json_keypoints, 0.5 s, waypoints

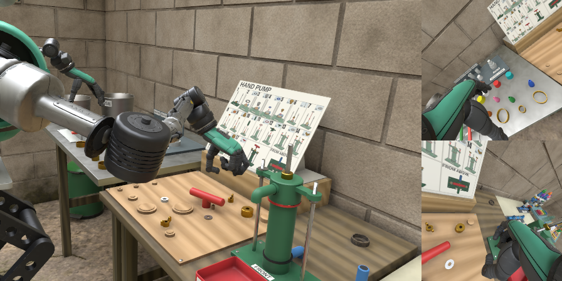R 548 -276 151, -1 -1 -100, 71 -71 0, 20, tips 17 22 106, 17 71 107, 6 43 74, -10 40 66, -21 39 59. L 384 349 241, 0 0 -100, -100 0 0, 96, tips 15 12 123, 21 -106 124, 4 -106 125, -12 -107 122, -28 -104 102. Camera -24 -956 501, 58 77 -27, 81 -59 6
{"right": {"points": [550.0, -274.5, 271.0, 534.3, -261.6, 151.0, 562.5, -289.8, 150.9], "thumb": [17.0, 22.5, 106.0], "index": [16.8, 71.3, 107.5], "middle": [6.2, 43.4, 74.0], "ring": [-10.3, 40.2, 65.7], "little": [-21.3, 39.2, 59.5]}, "left": {"points": [383.9, 348.6, 361.5, 325.8, 348.7, 241.5, 441.8, 348.7, 241.4], "thumb": [15.1, 12.0, 123.1], "index": [21.1, -105.7, 124.2], "middle": [4.0, -106.2, 125.3], "ring": [-12.5, -106.9, 121.5], "little": [-28.1, -104.4, 102.2]}}

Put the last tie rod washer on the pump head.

{"right": {"points": [548.1, -215.9, 140.6, 531.5, -204.3, 20.6, 562.3, -229.8, 20.6], "thumb": [16.9, 22.3, 105.9], "index": [16.9, 71.4, 107.4], "middle": [6.2, 43.4, 73.4], "ring": [-10.4, 40.1, 65.8], "little": [-20.9, 39.2, 59.4]}, "left": {"points": [384.0, 348.7, 361.6, 325.9, 348.6, 241.6, 441.9, 348.8, 241.5]}}
